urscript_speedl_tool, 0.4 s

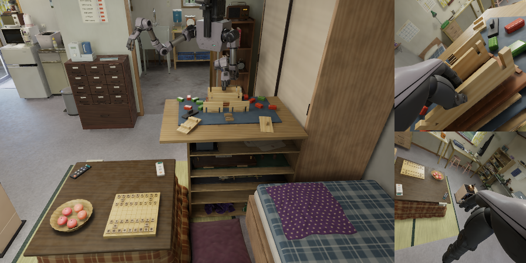R -538 523 2253, 0 100 0, -57 0 -82, 96, tips 15 -12 123, 26 105 124, 5 106 125, -16 106 122, -40 102 103. L 213 796 1976, 5 100 -4, 5 3 100, 6, tips 15 -38 125, 22 -60 125, 5 -58 126, -12 -40 58, -27 -37 54. Base. Camera 914, 0 52 85, 100 1 0

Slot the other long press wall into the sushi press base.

speedl(in_tool([0.000, 0.000, 0.000, 0.00, 0.00, 0.00]), a=5) # right
rq_move(0) # right
set_thumb([0.000, 0.000, 0.000]) # right
set_index([0.000, 0.000, 0.000]) # right
set_middle([0.000, 0.000, 0.000]) # right
set_ring([0.000, 0.000, 0.000]) # right
set_little([0.000, 0.000, 0.000]) # right
speedl(in_tool([0.000, 0.001, 0.022, 0.01, -0.01, -0.01]), a=5) # left
rq_move(255) # left
set_thumb([0.000, 0.000, 0.000]) # left
set_index([0.000, 0.000, 0.000]) # left
set_middle([0.000, 0.000, 0.000]) # left
set_ring([0.000, 0.000, 0.000]) # left
set_little([0.000, 0.000, 0.000]) # left
set_base([0.000, 0.000, 0.000])
